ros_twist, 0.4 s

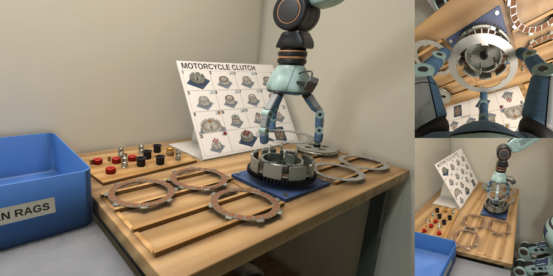R 372 119 115, 0 0 -100, 74 67 0, 123, tips 0 -72 147, 61 34 147, -59 33 147. Base. Camera -110 584 258, 85 -47 -24, -48 -88 4

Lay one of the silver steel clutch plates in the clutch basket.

twist: {linear: {x: -0.002, y: 0.002, z: -0.006}, angular: {x: 0.00, y: 0.00, z: 0.00}}
gripper: {position: 0.108}
thumb: {thumb_x: 0.000, thumb_y: 0.000, thumb_z: 0.000}
index: {index_x: 0.000, index_y: 0.000, index_z: 0.000}
middle: {middle_x: 0.000, middle_y: -0.003, middle_z: -0.002}
cmd_vel: {linear: {x: 0.000, y: 0.000}, angular: {z: 0.000}}
